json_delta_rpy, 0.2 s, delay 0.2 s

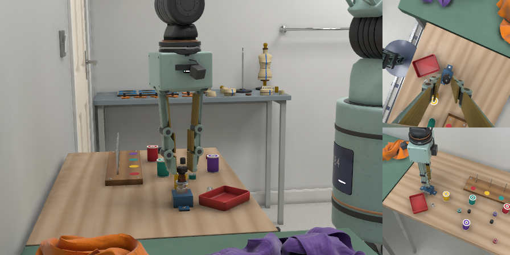R 574 164 100, 0 0 -100, 96 27 0, 35. Camera 683 1279 389, -11 -98 -19, -99 12 -1

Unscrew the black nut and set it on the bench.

{"arm": {"rotation": {"roll": 0.0, "pitch": 0.0, "yaw": -17.3}}}
